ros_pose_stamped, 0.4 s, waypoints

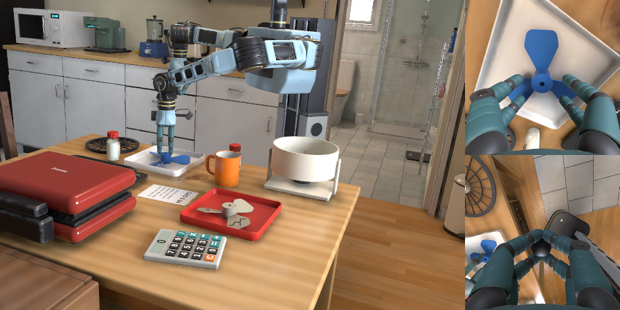R 385 -168 204, 0 0 -100, -89 -46 1, 0, tips 20 -6 130, 19 6 131, -19 4 129, -19 -8 129. L 521 94 61, 0 0 -100, 34 94 0, 56, tips 19 36 131, 19 -36 131, -19 -35 131, -19 35 131. Base. Camera 972 1450 498, -44 -84 -30, -89 45 6
right_pose: {position: {x: 0.3848, y: -0.1685, z: 0.2040}, orientation: {x: 0.855, y: -0.519, z: -0.002, w: 0.002}}
right_gripper: {position: 0.0000}
right_thumb: {thumb_x: 0.0199, thumb_y: -0.0059, thumb_z: 0.1301}
right_index: {index_x: 0.0186, index_y: 0.0056, index_z: 0.1307}
right_middle: {middle_x: -0.0186, middle_y: 0.0042, middle_z: 0.1291}
right_ring: {ring_x: -0.0186, ring_y: -0.0081, ring_z: 0.1294}
left_pose: {position: {x: 0.5210, y: 0.0942, z: 0.0607}, orientation: {x: -0.174, y: -0.985, z: 0.001, w: 0.000}}
left_gripper: {position: 0.0557}
left_thumb: {thumb_x: 0.0190, thumb_y: 0.0363, thumb_z: 0.1314}
left_index: {index_x: 0.0186, index_y: -0.0356, index_z: 0.1312}
left_middle: {middle_x: -0.0186, middle_y: -0.0355, middle_z: 0.1311}
left_ring: {ring_x: -0.0186, ring_y: 0.0352, ring_z: 0.1311}
base: {forward: 0.0000, left: 0.0000, turn_left: 0.000}

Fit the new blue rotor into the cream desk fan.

right_pose: {position: {x: 0.3847, y: -0.1684, z: 0.2041}, orientation: {x: 0.855, y: -0.519, z: -0.001, w: 0.002}}
right_gripper: {position: 0.0006}
right_thumb: {thumb_x: 0.0189, thumb_y: 0.0014, thumb_z: 0.1269}
right_index: {index_x: 0.0186, index_y: -0.0076, index_z: 0.1245}
right_middle: {middle_x: -0.0186, middle_y: -0.0034, middle_z: 0.1257}
right_ring: {ring_x: -0.0186, ring_y: 0.0005, ring_z: 0.1259}
left_pose: {position: {x: 0.5201, y: 0.0933, z: 0.0368}, orientation: {x: -0.180, y: -0.984, z: 0.000, w: -0.001}}
left_gripper: {position: 0.0407}
left_thumb: {thumb_x: 0.0190, thumb_y: 0.0282, thumb_z: 0.1314}
left_index: {index_x: 0.0186, index_y: -0.0278, index_z: 0.1312}
left_middle: {middle_x: -0.0186, middle_y: -0.0278, middle_z: 0.1311}
left_ring: {ring_x: -0.0186, ring_y: 0.0275, ring_z: 0.1311}
base: {forward: -0.0001, left: 0.0000, turn_left: 0.000}
